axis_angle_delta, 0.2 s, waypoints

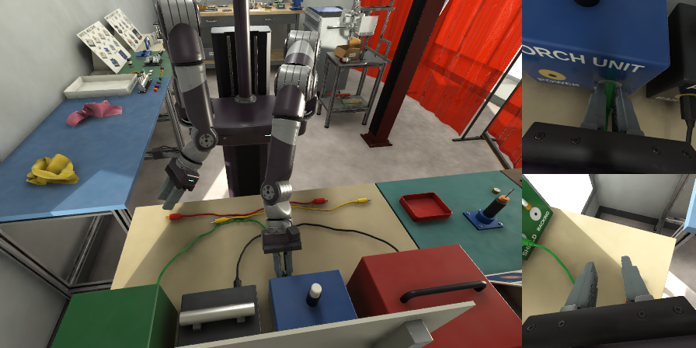R 381 -274 999, 32 -60 -74, -88 -48 1, 36. L 615 35 919, 70 0 -72, -1 -100 0, 15. Base. Camera 881 -59 1538, -73 9 -68, 13 99 0

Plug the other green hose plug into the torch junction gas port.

right position: -0.1 0.0 0.0
left position: -0.3 0.0 0.0; rotation: 0.14 0.99 0.00 0.6; gripper: 3.6
base: 0.0 0.0 0.0
